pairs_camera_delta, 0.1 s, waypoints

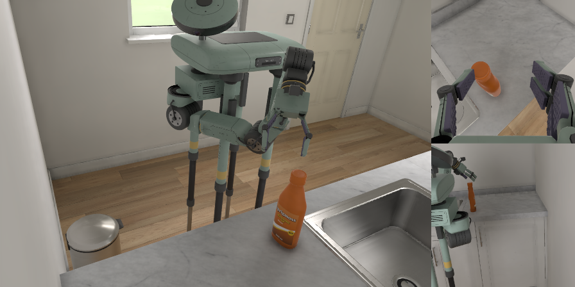R 171 11 826, -20 95 -25, -97 -16 16, 85. Camera 679, 7 -87 -49

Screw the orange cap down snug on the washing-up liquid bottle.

position x=-44 y=-24 z=+32 rotation rx=-8.5 ry=-7.6 rz=-2.1
